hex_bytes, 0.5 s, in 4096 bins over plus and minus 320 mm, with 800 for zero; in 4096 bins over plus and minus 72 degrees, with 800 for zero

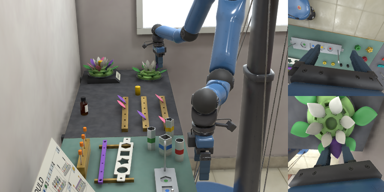R 84 832 2385, 4 100 2, -28 -1 96, 36. L 168 701 1050, 0 100 0, 2 0 -100, 94. Base. Camera 1729, -1 40 92, 100 1 0

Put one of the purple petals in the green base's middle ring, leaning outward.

801800812800800800A25800800800800800800000800800800
